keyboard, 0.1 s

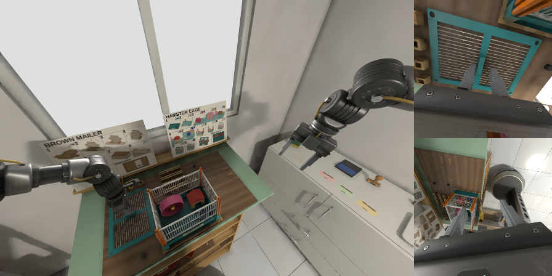R 301 371 342, -31 95 -2, 71 22 -67, 70. L -376 684 315, 3 100 1, 46 0 -89, 32. Base. Camera 1618, 0 63 78, 100 0 0

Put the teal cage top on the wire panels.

L> a3 f5 s1
